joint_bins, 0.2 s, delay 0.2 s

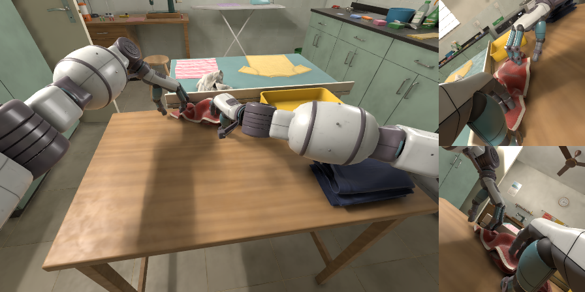R joints 103 49 -79 110 12 -48 71, 870 -117 39, 51 13 -85, 82 21 53, 51, tips 21 23 154, 30 94 155, 6 94 155. L joints 115 12 -67 33 105 -79 -73, 983 53 32, 1 -5 -100, -5 100 -5, 48, tips 21 -24 153, 30 -92 154, 6 -92 154. Torso joints 287. Base. Head -10 42. Camera 257 -14 463, 73 -13 -67, -17 -99 0

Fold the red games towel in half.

128 128 128 128 128 128 128 114 128 128 128 128 128 128 128 128 128 128 128 128 128 128 128 128 104 128 128 128 128 128 128 128 128 128 128 128 128 128 128 128
